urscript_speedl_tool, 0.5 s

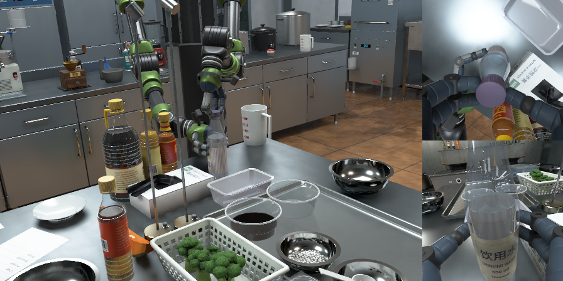R -13 470 1310, 47 16 -87, -88 0 -48, 53, tips 0 -33 144, 12 37 146, -12 36 146. L -14 368 1304, 2 100 6, -37 6 -93, 24, tips 0 20 128, 12 -21 130, -12 -20 131. Camera 584, -2 32 95, 100 6 0

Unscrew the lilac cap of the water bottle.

speedl(in_tool([0.008, 0.000, 0.000, 0.00, 0.00, 0.00]), a=5) # right
rq_move(179) # right
set_thumb([0.000, 0.000, 0.000]) # right
set_index([0.000, 0.000, 0.000]) # right
set_middle([0.000, 0.000, 0.000]) # right
speedl(in_tool([0.000, 0.000, 0.000, 0.00, 0.00, 0.00]), a=5) # left
rq_move(200) # left
set_thumb([0.000, 0.048, 0.029]) # left
set_index([0.000, -0.042, 0.019]) # left
set_middle([0.000, -0.046, 0.025]) # left
